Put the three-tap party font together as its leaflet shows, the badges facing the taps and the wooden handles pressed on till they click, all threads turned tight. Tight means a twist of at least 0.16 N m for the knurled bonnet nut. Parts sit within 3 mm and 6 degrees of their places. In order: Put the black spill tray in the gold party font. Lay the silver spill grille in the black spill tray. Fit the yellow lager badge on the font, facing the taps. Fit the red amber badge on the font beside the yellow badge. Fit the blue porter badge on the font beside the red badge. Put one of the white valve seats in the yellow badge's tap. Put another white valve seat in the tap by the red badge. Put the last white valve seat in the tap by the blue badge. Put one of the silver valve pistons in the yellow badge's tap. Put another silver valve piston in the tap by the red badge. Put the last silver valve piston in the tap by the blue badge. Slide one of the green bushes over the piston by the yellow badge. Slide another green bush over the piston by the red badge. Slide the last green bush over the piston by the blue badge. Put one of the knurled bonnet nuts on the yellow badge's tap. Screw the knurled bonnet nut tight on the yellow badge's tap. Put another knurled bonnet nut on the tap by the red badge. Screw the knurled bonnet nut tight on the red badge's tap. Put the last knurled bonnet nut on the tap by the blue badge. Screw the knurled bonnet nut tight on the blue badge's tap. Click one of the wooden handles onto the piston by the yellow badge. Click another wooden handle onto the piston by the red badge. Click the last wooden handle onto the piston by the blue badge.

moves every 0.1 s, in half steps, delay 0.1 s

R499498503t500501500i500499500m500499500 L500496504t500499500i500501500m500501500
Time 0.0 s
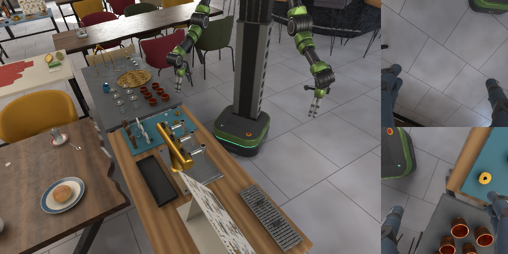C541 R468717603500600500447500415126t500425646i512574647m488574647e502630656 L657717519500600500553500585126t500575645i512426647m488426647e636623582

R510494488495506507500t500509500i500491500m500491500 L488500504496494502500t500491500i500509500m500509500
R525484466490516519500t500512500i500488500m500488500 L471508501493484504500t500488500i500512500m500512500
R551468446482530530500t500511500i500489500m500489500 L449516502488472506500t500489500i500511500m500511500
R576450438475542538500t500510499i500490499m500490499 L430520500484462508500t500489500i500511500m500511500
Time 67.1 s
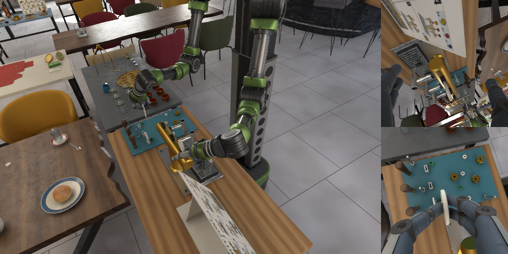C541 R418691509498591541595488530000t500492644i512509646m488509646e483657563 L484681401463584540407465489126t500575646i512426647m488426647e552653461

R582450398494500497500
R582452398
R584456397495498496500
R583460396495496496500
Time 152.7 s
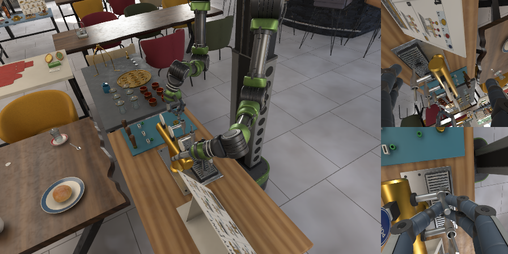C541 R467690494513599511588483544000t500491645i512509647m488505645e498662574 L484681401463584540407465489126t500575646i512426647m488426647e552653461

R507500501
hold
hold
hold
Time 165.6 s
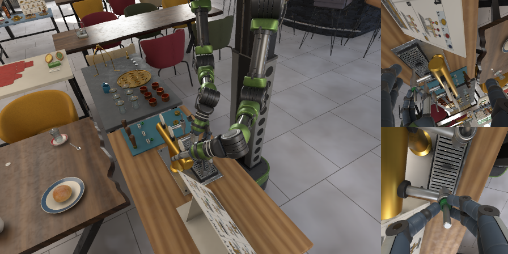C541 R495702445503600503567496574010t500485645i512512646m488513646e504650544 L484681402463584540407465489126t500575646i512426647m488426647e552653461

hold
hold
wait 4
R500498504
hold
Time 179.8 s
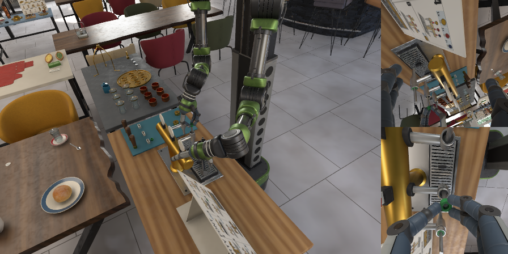C541 R482691470505600504579494561009t500486646i512513646m488513647e501659561 L484681402463584540407465489126t500575646i512426647m488426647e552653461

R499548503
R500538504
R501526502
R502516504
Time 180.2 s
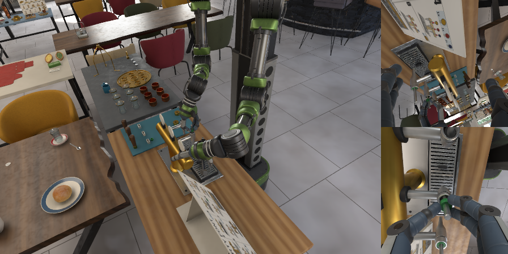C541 R482700470505600504579494561009t500486646i512513646m488513647e501659563 L484681401463584540407465489126t500575646i512426647m488426647e552653461

hold
hold
hold
R499498503
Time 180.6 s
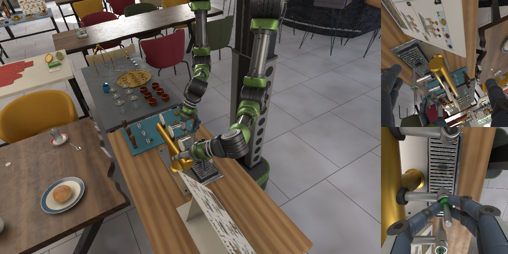C541 R482702470504600504579494561009t500486646i512513646m488513647e501660564 L484681401463584540407465489126t500575646i512426647m488426647e552653461

hold
hold
Rt500503499i500497499m500497499
Rt500499500i500499500m500499500
Rt500499500i500501500m500502500
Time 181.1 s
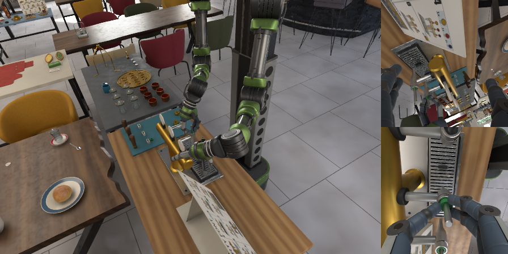C541 R482702470505600504579494561010t500486646i512514646m488513647e501660563 L484681401463584540407465489126t500575646i512426647m488426647e552653461

Rt500498500i500503500m500503500
Rt500497500i500504500m500504500
R501500502t500496500i500504500m500504500
Ri500502500
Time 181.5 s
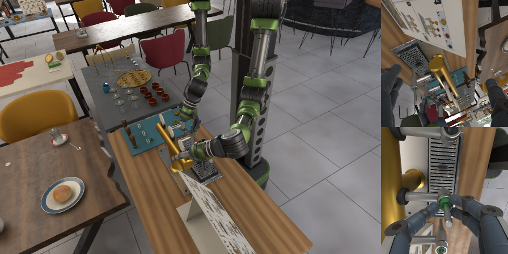C541 R482702470505600504579494561016t500483646i512517647m488516647e501660563 L484681401463584540407465489126t500575646i512426647m488426647e552653461

Ri500501500
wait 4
R499488503
R499480503
R495480498
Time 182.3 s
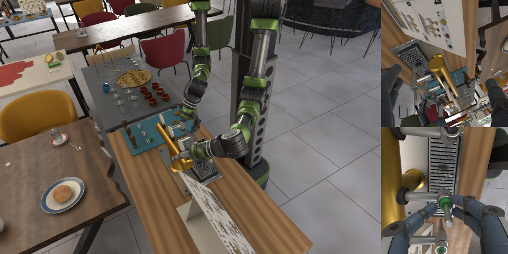C541 R482702470505600504579494561020t500480646i512518647m488518647e501659563 L484681401463584540407465489126t500575646i512426647m488426647e552653461

R490490494
R490498494
R495504498
R498506501
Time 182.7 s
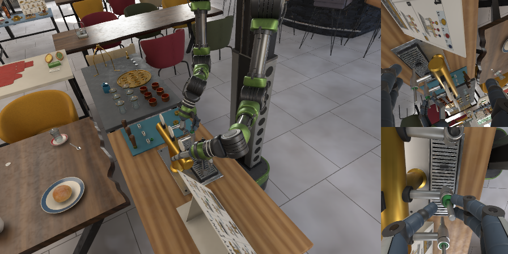C541 R481700469505600504579494561020t500480646i512518647m488518647e501659562 L484681402463584540407465489126t500575646i512426647m488426647e552653461

hold
R501504502
hold
hold
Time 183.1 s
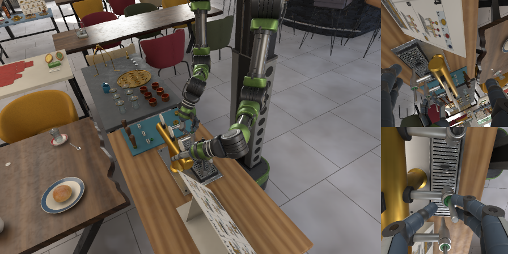C541 R480701469505600504579494561020t500480646i512518647m488518647e501659562 L484681401463584540407465489126t500575646i512426647m488426647e552653461

hold
R500474504
R500446504500502500500
R496410509500506500500
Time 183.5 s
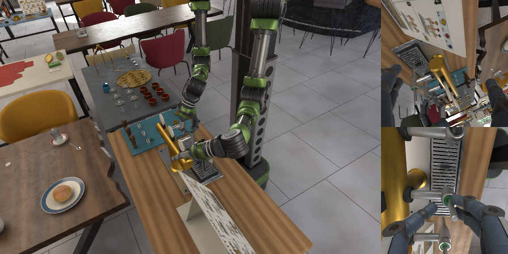C541 R480699469505600504579494561020t500480646i512518647m488518647e501659562 L484681401463584540407465489126t500575646i512426647m488426647e552653461

R487390518500514500500
R461394543500524500500
R436416567500534500500
R413450588501540502500
